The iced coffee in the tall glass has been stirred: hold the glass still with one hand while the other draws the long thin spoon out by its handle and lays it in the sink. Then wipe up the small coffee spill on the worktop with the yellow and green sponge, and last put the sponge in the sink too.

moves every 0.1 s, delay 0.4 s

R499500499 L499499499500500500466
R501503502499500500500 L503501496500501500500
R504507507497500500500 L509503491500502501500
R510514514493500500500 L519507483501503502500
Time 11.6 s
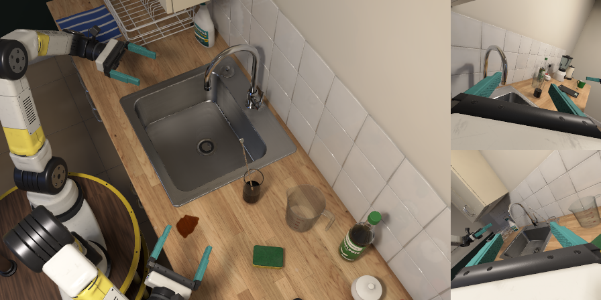C559 R483779357533507594586538467110e413711330 L444773495593507465465498406110e360715452

R515521520489501500500 L530511474501505502500
R518525525487501500500 L537514468501506503500
R520528527486501500500 L538515467501506504500
R521530528485501500500 L538514466501506504500
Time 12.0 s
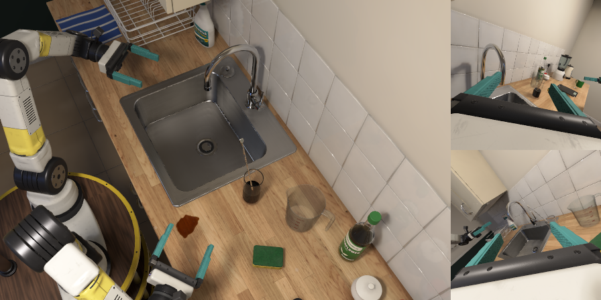C559 R484782359533510594586537466110e413711330 L447774493592508463463498407107e361715453

R521530528485501500500 L539514466501507503500
R521529528485501500500 L539514466501507503500
R522529528485501500500 L539514467501506504500
R522529527485501500500 L538514467501506504500
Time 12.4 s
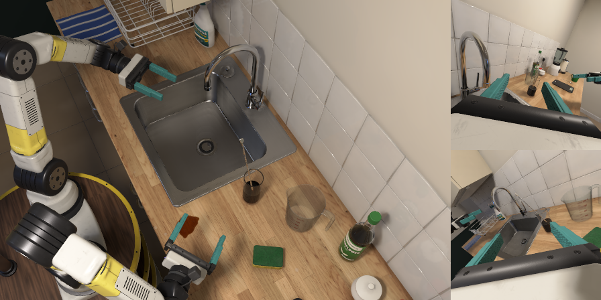C559 R493794371533529590586529459110e414711332 L464780479588513454454497411076e365715454

R521529527485501500500 L538514466501506503500
R521529528484501499500 L539514467501506503500
R521529527484501499500 L539515467501507503500
R521527526486501500500 L538514467501507503500
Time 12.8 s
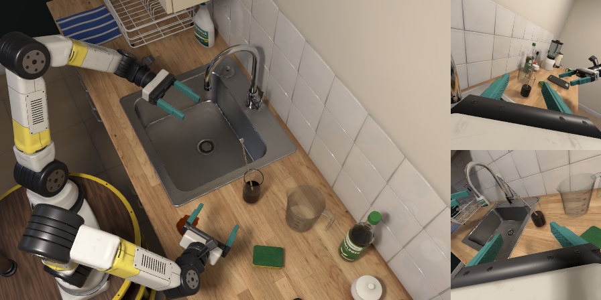C559 R502806382534545583586521454110e418712333 L480786466583517446446496416076e373717458

R520525524487501500500 L537513468501506503500
R516521519489501499500 L530511474501504503500
R510514514492501499500 L520507482500503502500
R505507508495501500500 L509503490500502501500
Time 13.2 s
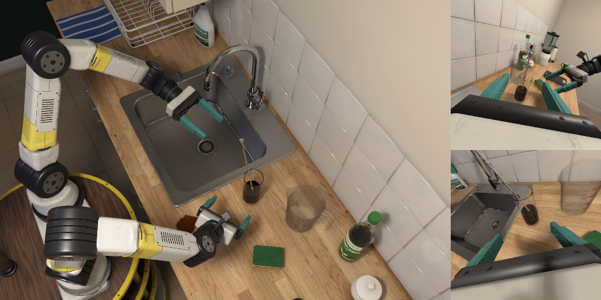C559 R513821396534565568586508449110e427714333 L500794449574522437436494423076e385722463

L502501497
hold
L499499500
hold
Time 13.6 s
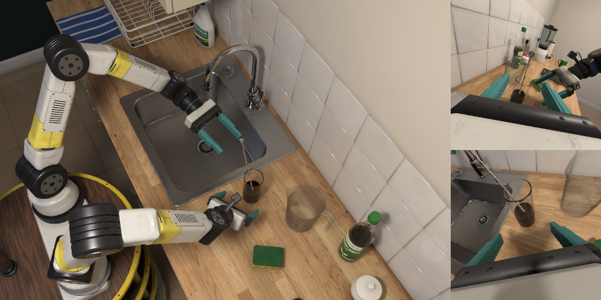C559 R519829404535574558585501448110e438717336 L512798439569526432432492428076e396727465

hold
hold
R497500499 L498499500
hold
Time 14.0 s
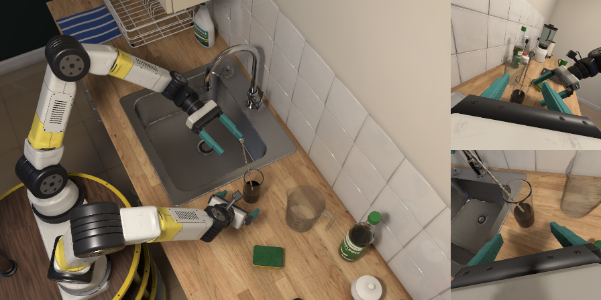C559 R520829404535575557585500448110e438717337 L512798439569526432432492427076e397728465

hold
R500499501500500500488 L499499499500500500476
R502502504 L502500496
R504506509 L505501493
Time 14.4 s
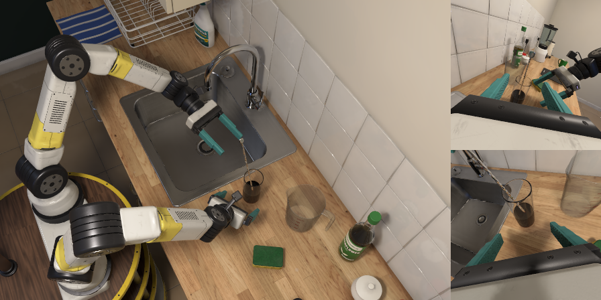C559 R519829404535575557585500448110e438717337 L512798439569526432432492427076e397727465

R508510514 L509503490501500500500
R511513518 L511504488
R512514520 L513504487
R512514520 L513503486
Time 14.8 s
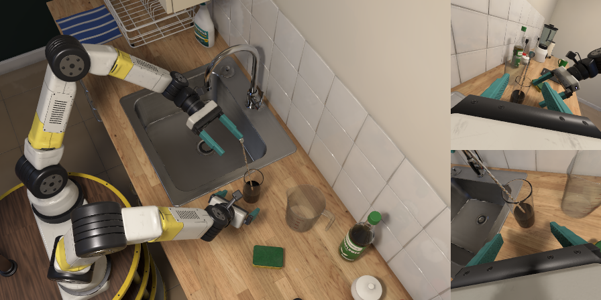C559 R520830405535575557585500448110e439718337 L513799438569526432432492427076e397728465

R512513520 L512504486
R511513520 L511504487501500500500
R508510516 L509502490
R506507510500500499460 L506501493500500500460
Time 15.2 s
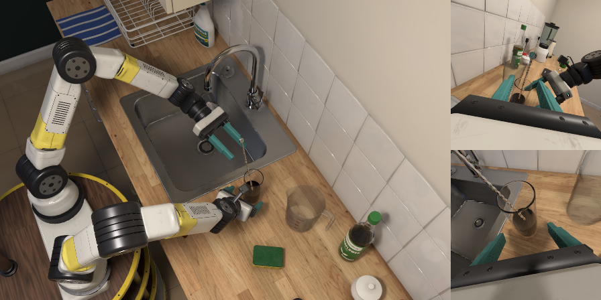C559 R525836414535575557585500448098e449722339 L519800433569527432432492427052e401729465

R503503505500500499460 L503501496500500500460
R500501502501500500460 L501500498500500500460
R499499500 L499499500500500500460
R499499499500500500468 L498499500500500500473
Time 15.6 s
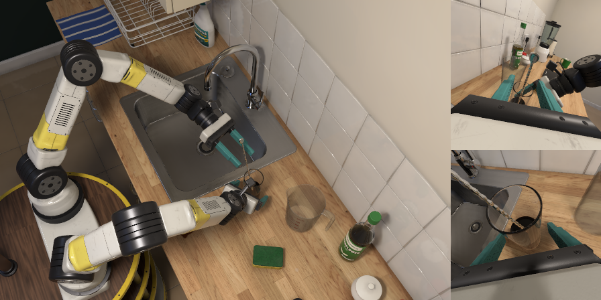C559 R530842421535575557585500448098e458728342 L523802428569527433432493427052e405731464

hold
hold
L499499500
hold
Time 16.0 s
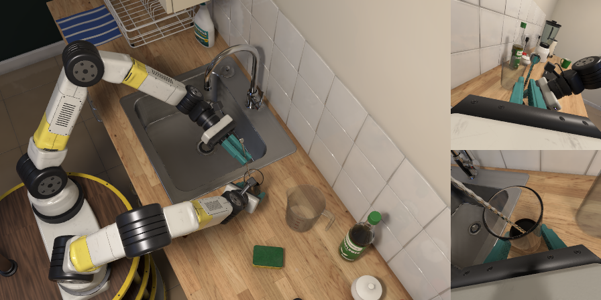C559 R531842422535574557585500448061e460730342 L524803427568527432431493428012e407732464

hold
hold
hold
hold
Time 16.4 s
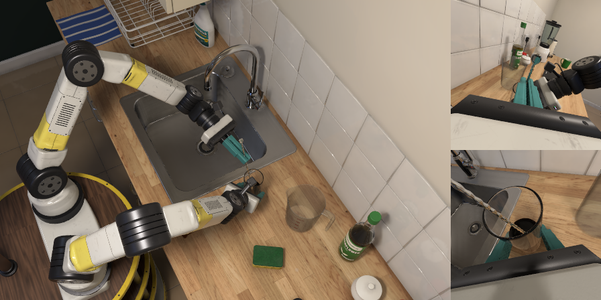C559 R531842422535574557585500448061e460729342 L524802427568527432432493428003e406731464

hold
hold
R498499501
hold
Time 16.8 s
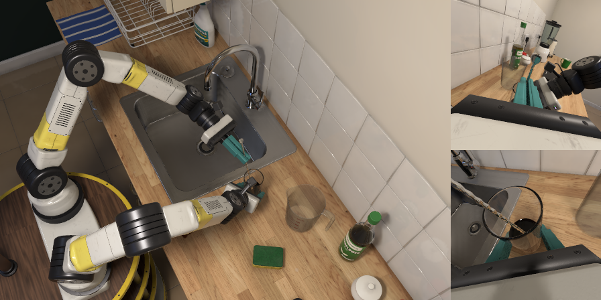C559 R531842422535574557585500448061e460729342 L524802427568527432432492428003e406732464

hold
hold
L498491500
L497480501
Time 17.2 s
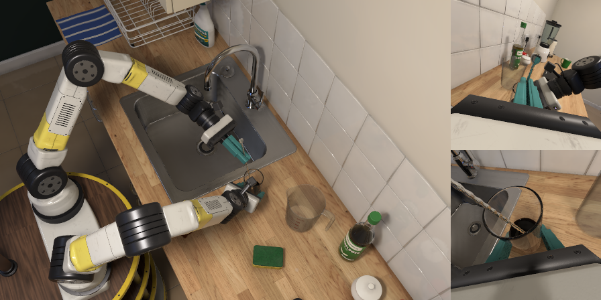C559 R531842422535574557585500448061e460729342 L524802427568528433432493427003e406731464

L496467503
L496457505
L496451506
L495450505
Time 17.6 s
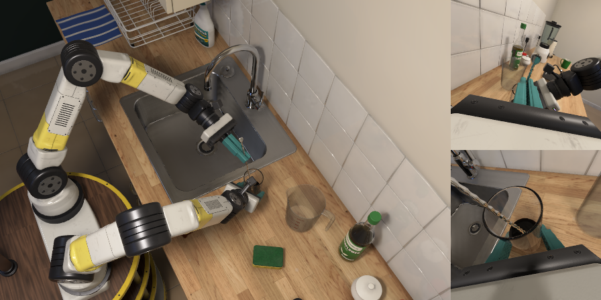C559 R531842423535574557585500448061e460729342 L524800427568527433432492427003e406731464

L495451505
L495453505
L496463504
L497475503
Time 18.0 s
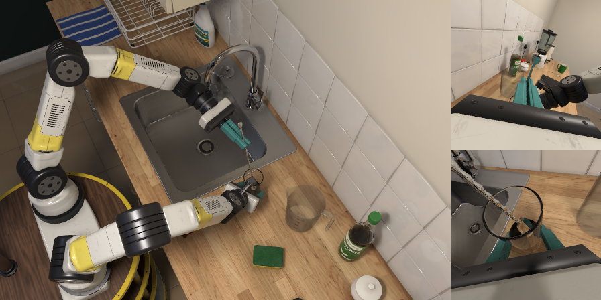C559 R531842423535574557585500448061e460729342 L523784429568528433432492427003e399725459

L499488501
L499496500
hold
hold
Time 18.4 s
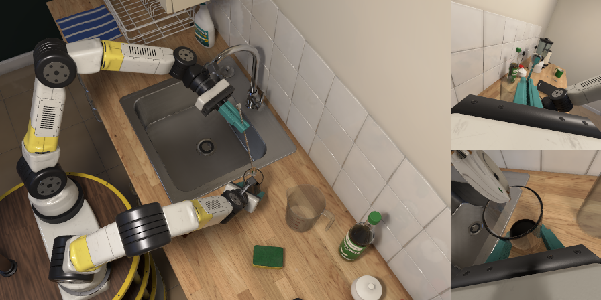C559 R531842423535574557585500448061e460729342 L521763432568528433432492427003e393720454

L492500505502500502500
L485501512505500504500
L477504520509501507500
L470509525511501511500
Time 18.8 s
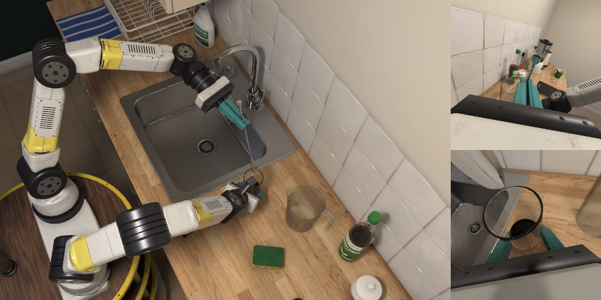C559 R531842423535574557585500448061e460729342 L521762432568527432432492427003e392720454

L469517525513501513500
L472525523514501513500
L477533520514502513500
L480539517514502513500
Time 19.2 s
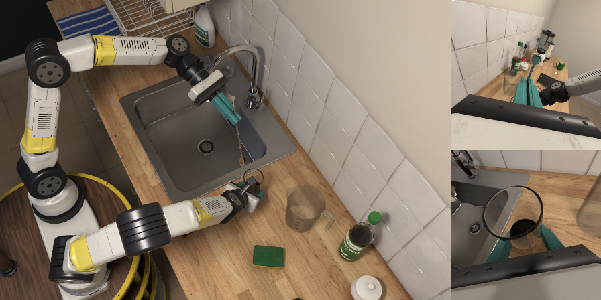C559 R531842423535574557585500448061e460729342 L516763437566537435432494427003e389718452

L481542515514501513500
L481542515514501513500
L481541514514501513500
L481542515514501513500
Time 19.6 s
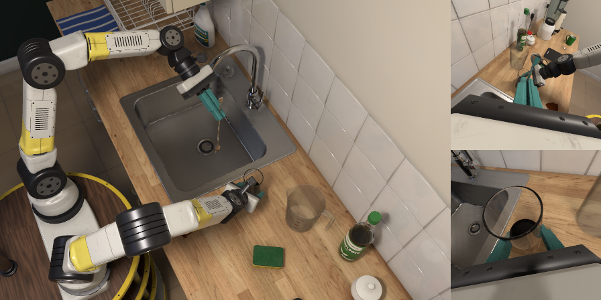C559 R531842422535574557585500448061e460729342 L504773448556561444432495427003e386717450

L481541515514501513500
L481541516514501513500
L481540516514501513500
L480540515514501513500
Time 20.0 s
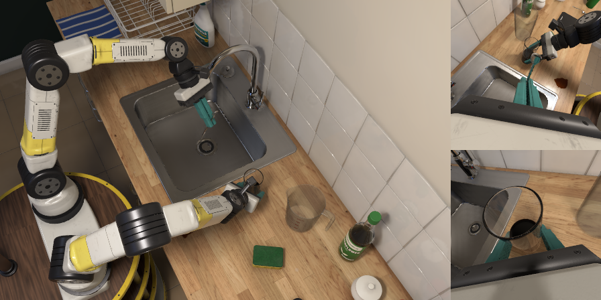C559 R531842423535574557585500448061e460729342 L496792455541581457431497428003e388717449

L480540515514501513500
L481539516514501513500
L481539516514501513500
L481539516514501513500
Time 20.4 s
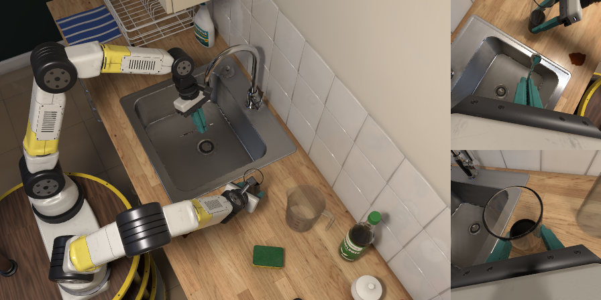C559 R531842423535574557585500448061e460729342 L488811462523594475430498428003e394718448

L480539516514501513500
L480538516514501513500e530515495
L481539515514501513500
L483542514513501512500
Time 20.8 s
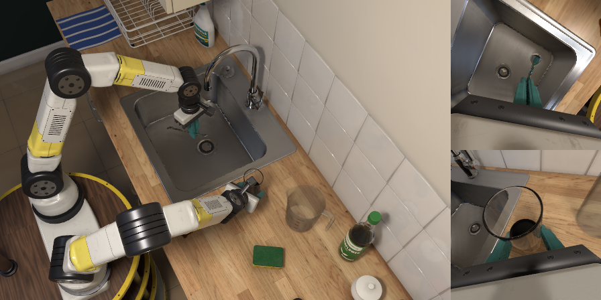C559 R531842423535574557585500448061e460729342 L479831470501600498429499429003e402721446

L485546513512501511500
L488549511511501510500
L493551507510501508500
L497551504508501507500
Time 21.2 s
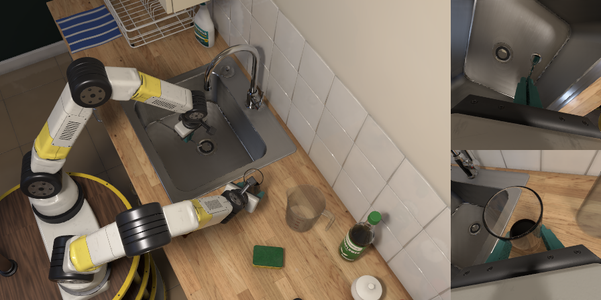C559 R531842423535574557585500448061e460729342 L472846476483597516428499430003e415727443

L499548502506501505500e535541494
L500542501504501503500
L499533500502500501500
L499525500501500500500
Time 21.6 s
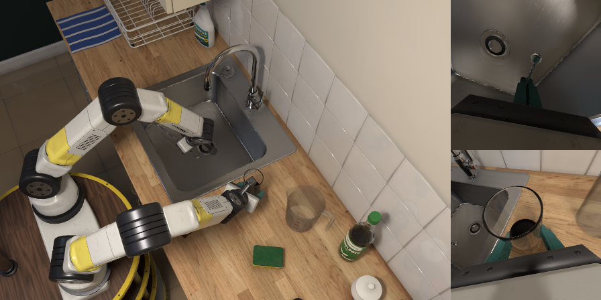C559 R531842422535574557585500448061e460729342 L467871481468588534427500431003e433741438

L499519500
L499514500
L499508500
L499502500500500500500
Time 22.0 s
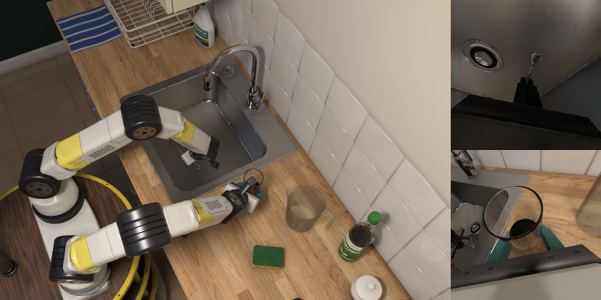C559 R531842422535574557585500448061e460729342 L467888482464585539427500431003e446756436

hold
hold
L499500500500500500523
hold
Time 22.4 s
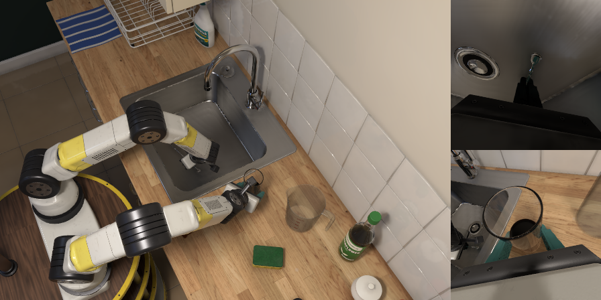C559 R531842422535574557585500448061e460729342 L467894482464585539427500432003e449761435

hold
hold
hold
hold
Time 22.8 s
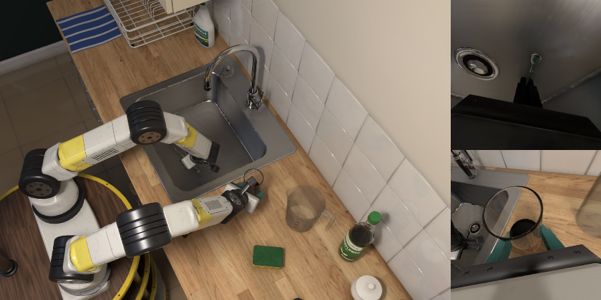C559 R531842422535574557585500448061e460729342 L467894482464585539427500432003e449761435

R498499500500500500539 L499498501
L499491501
L499481500
L499466500
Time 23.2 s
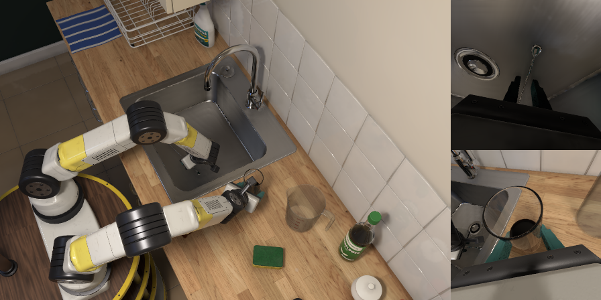C559 R531842422535574557585500448061e460729342 L467894482464585539427500432026e449761435

L499454500
R498499499 L497448501498500498500e473464508
L495448503495499496540
L492453506492498492540
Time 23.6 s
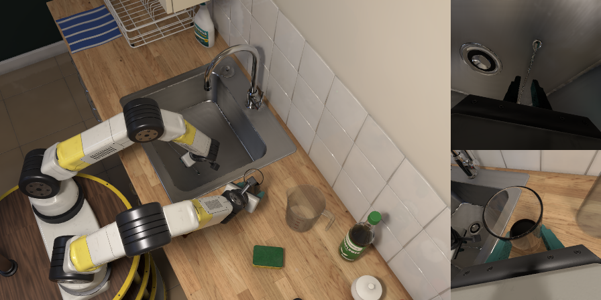C559 R531842423535574557585500448069e460729342 L467888482464585539427500432026e447758435

L490459508490498489540
R495497494 L488468509488498487540
R490495487 L488476508487498487540
R484490475500501499500 L488480509488498487535
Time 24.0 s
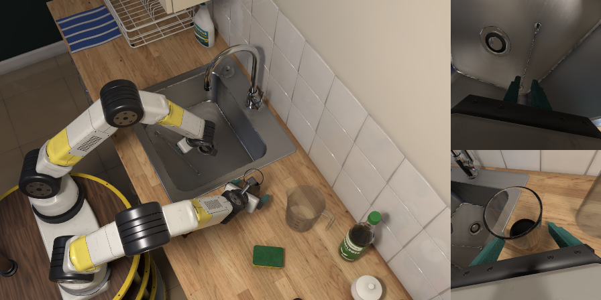C559 R531842422535574557585500448100e459729342 L466866483468588534427500431026e434742437

R481486465500502499503e475486479 L489481509488498487500
R484479460500505500500e466481488 L489480508487498486500
R492474459500508501500 L488480508487498486500
R501469460500512501500 L488480509487498486500
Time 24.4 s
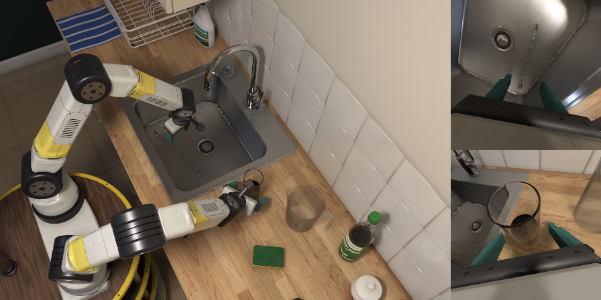C559 R528841418535574557585500448100e457728340 L461853486486598517429502429066e414727447

R507468461500515501500 L489480508487498487500
R510471462499517501500 L489480508487498487500
R510476464499518501500 L489479508487498486500
R510485468499518500500 L489478509487498486500
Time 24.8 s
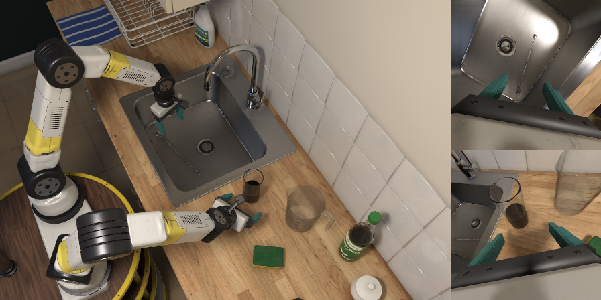C559 R523832403539574554581500441103e442719335 L457845490504600500432503427080e395721455

R509495471499518500500 L489478509487499486500
R508506475500517500500 L489479508487499486500
R508513478500517500500 L489480508488498487500
R508516480499517501500 L492484506491499491500
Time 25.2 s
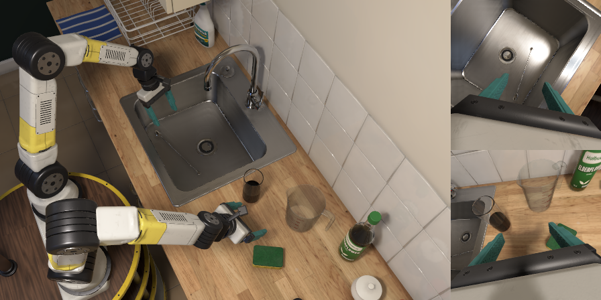C559 R528819384552575541561501421103e427713337 L452835494527594480435502424080e382719459

R507517483499517501500 L495490503495499494500
R506518483499516501500 L497495501497500497500
R506517482499516500500e514503522
R505513485499513500500e512503519 L499500499500500500500
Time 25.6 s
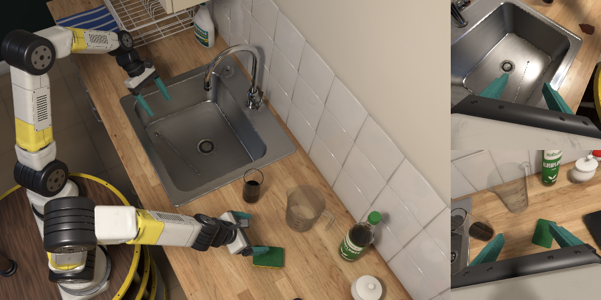C559 R532822374560576526538501408103e426713338 L447826498545582464437501422080e374720463

R503509490500509500500e509503514 L499500499
R501504493
hold
R499500499
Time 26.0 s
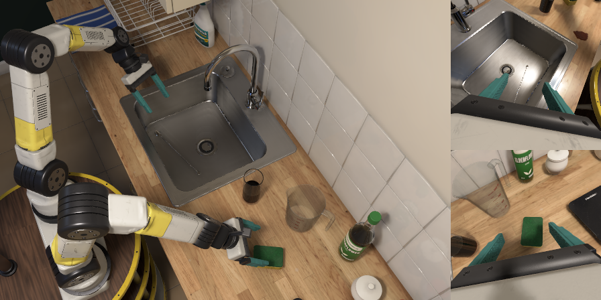C559 R535829367564577510515500401103e431714345 L447824499548579461437500422080e373721465

hold
R499500499499500500491
R501505500 L499499499
R504511501
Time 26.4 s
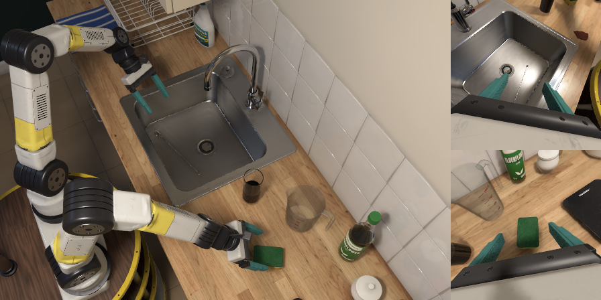C559 R536831365564577506510500400103e433714348 L447824499548579462437500422080e373721465

R507518499501501500500
R509523500
R510525500
R510525500
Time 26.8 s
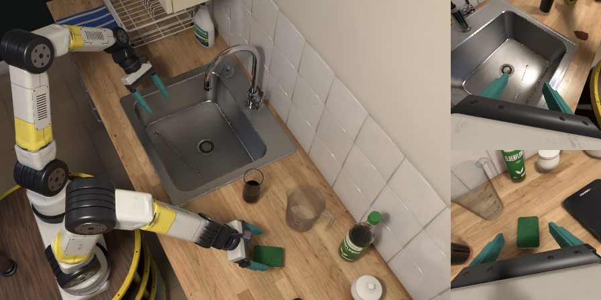C559 R536832365564577506510499400103e434715349 L447824499548579462437500422080e373721464

R507521500
R505515500500501500500
R503507500
R500502500
